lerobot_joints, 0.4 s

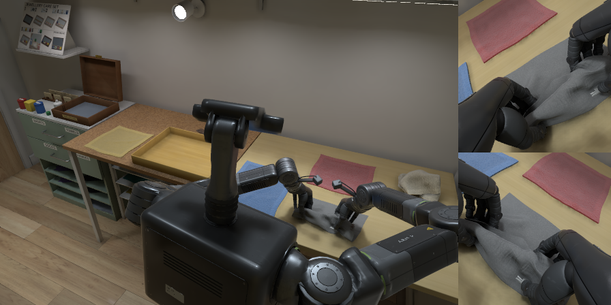R joints 106 39 -120 89 97 -37 38, 560 -145 774, -29 22 -93, 94 27 -23, 24, tips 16 24 124, 21 63 126, 4 64 125, -13 58 122, -28 60 109. L joints 62 12 -56 87 40 -84 58, 548 -31 772, -24 -25 -94, -97 7 23, 16, tips 16 -31 124, 21 -62 125, 4 -61 125, -12 -56 122, -28 -58 109. Torso joints 198. Base. Camera -337 -272 1602, 71 46 -54, 54 -84 -1
{"right_j1.pos": 106.3, "right_j2.pos": 39.1, "right_j3.pos": -119.9, "right_j4.pos": 88.7, "right_j5.pos": 97.1, "right_j6.pos": -37.3, "right_j7.pos": 37.9, "right_grip.pos": 25, "right_thumb_x.pos": 15.8, "right_thumb_y.pos": 24.3, "right_thumb_z.pos": 124.1, "right_index_x.pos": 21.3, "right_index_y.pos": 63.0, "right_index_z.pos": 125.7, "right_middle_x.pos": 4.1, "right_middle_y.pos": 64.3, "right_middle_z.pos": 124.7, "right_ring_x.pos": -12.8, "right_ring_y.pos": 58.1, "right_ring_z.pos": 122.0, "right_little_x.pos": -27.8, "right_little_y.pos": 59.9, "right_little_z.pos": 109.2, "left_j1.pos": 62.3, "left_j2.pos": 11.9, "left_j3.pos": -55.7, "left_j4.pos": 86.6, "left_j5.pos": 39.6, "left_j6.pos": -83.8, "left_j7.pos": 58.1, "left_grip.pos": 17, "left_thumb_x.pos": 15.6, "left_thumb_y.pos": -30.9, "left_thumb_z.pos": 124.4, "left_index_x.pos": 21.4, "left_index_y.pos": -62.4, "left_index_z.pos": 125.2, "left_middle_x.pos": 4.2, "left_middle_y.pos": -61.2, "left_middle_z.pos": 125.4, "left_ring_x.pos": -12.4, "left_ring_y.pos": -56.4, "left_ring_z.pos": 121.8, "left_little_x.pos": -27.8, "left_little_y.pos": -57.9, "left_little_z.pos": 109.2, "t1.pos": 198.0, "forward.pos": 0.0, "left.pos": 0.0, "turn_left.pos": 0.0}

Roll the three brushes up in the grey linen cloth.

{"right_j1.pos": 102.9, "right_j2.pos": 33.7, "right_j3.pos": -114.8, "right_j4.pos": 75.9, "right_j5.pos": 111.3, "right_j6.pos": -52.1, "right_j7.pos": 27.1, "right_grip.pos": 23, "right_thumb_x.pos": 15.4, "right_thumb_y.pos": 25.6, "right_thumb_z.pos": 123.7, "right_index_x.pos": 21.3, "right_index_y.pos": 61.9, "right_index_z.pos": 124.7, "right_middle_x.pos": 4.1, "right_middle_y.pos": 63.8, "right_middle_z.pos": 125.1, "right_ring_x.pos": -12.8, "right_ring_y.pos": 57.7, "right_ring_z.pos": 122.0, "right_little_x.pos": -27.7, "right_little_y.pos": 59.3, "right_little_z.pos": 109.2, "left_j1.pos": 65.5, "left_j2.pos": 8.2, "left_j3.pos": -51.9, "left_j4.pos": 74.7, "left_j5.pos": 49.8, "left_j6.pos": -88.2, "left_j7.pos": 52.9, "left_grip.pos": 15, "left_thumb_x.pos": 15.3, "left_thumb_y.pos": -31.7, "left_thumb_z.pos": 124.0, "left_index_x.pos": 21.3, "left_index_y.pos": -62.2, "left_index_z.pos": 125.4, "left_middle_x.pos": 4.1, "left_middle_y.pos": -61.6, "left_middle_z.pos": 125.4, "left_ring_x.pos": -12.4, "left_ring_y.pos": -56.0, "left_ring_z.pos": 121.7, "left_little_x.pos": -27.8, "left_little_y.pos": -57.9, "left_little_z.pos": 109.2, "t1.pos": 198.0, "forward.pos": 0.0, "left.pos": 0.0, "turn_left.pos": 0.0}
